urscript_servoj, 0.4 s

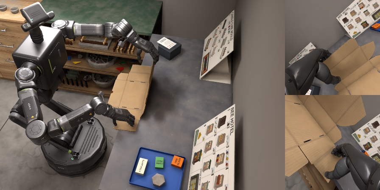R joints 75 56 -71 102 66 -59 22, 544 -227 18, 3 1 -100, 90 43 3, 69, tips 14 5 124, 21 87 126, 4 90 125, -12 90 122, -27 91 108. L joints 93 11 -52 74 42 -94 42, 625 36 252, 15 -2 -99, -99 7 -15, 69, tips 15 -4 125, 21 -88 125, 4 -89 125, -12 -90 122, -27 -91 108. Torso joints 265. Base. Camera 873 -1065 1250, -16 64 -75, 97 23 -2
servoj([1.3081, 0.9703, -1.2433, 1.7821, 1.1563, -1.0263, 0.3909]) # right
rq_move(73) # right
set_thumb([0.014, 0.005, 0.124]) # right
set_index([0.021, 0.087, 0.126]) # right
set_middle([0.004, 0.090, 0.125]) # right
set_ring([-0.012, 0.090, 0.122]) # right
set_little([-0.027, 0.091, 0.108]) # right
servoj([1.6310, 0.1834, -0.9132, 1.2970, 0.7321, -1.6490, 0.7380]) # left
rq_move(71) # left
set_thumb([0.015, -0.004, 0.125]) # left
set_index([0.021, -0.088, 0.125]) # left
set_middle([0.004, -0.089, 0.125]) # left
set_ring([-0.012, -0.090, 0.122]) # left
set_little([-0.027, -0.091, 0.108]) # left
set_torso([0.265])
set_base([0.000, 0.000, 0.0000])

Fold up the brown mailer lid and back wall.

servoj([1.2924, 0.9705, -1.2532, 1.7816, 1.1383, -1.0182, 0.4030]) # right
set_thumb([0.015, 0.006, 0.124]) # right
set_index([0.021, 0.089, 0.126]) # right
set_middle([0.004, 0.088, 0.125]) # right
servoj([1.6239, 0.3134, -0.9644, 1.7347, 0.8639, -1.8549, 1.0098]) # left
rq_move(73) # left
set_thumb([0.015, -0.003, 0.125]) # left
set_index([0.021, -0.086, 0.125]) # left
set_ring([-0.012, -0.089, 0.122]) # left
set_base([0.000, 0.000, -0.0001])
